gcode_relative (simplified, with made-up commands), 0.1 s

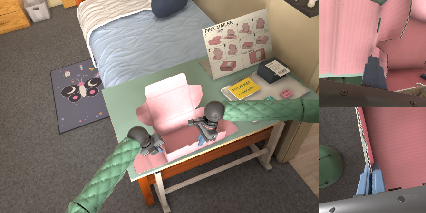R 741 3 54, 0 32 -95, 100 3 1, 3. L 785 189 52, 11 -39 -91, 1 -92 40, 0. Base. Camera 123 327 1129, 64 -16 -75, -36 -93 -10

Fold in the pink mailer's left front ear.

T1 G91 G1 X0.0 Y0.0 Z0.0 A0.0 B0.0 C0.0 S0.0
T2 G91 G1 X4.7 Y0.8 Z9.3 A3.0 B-4.1 C1.0 S40.0
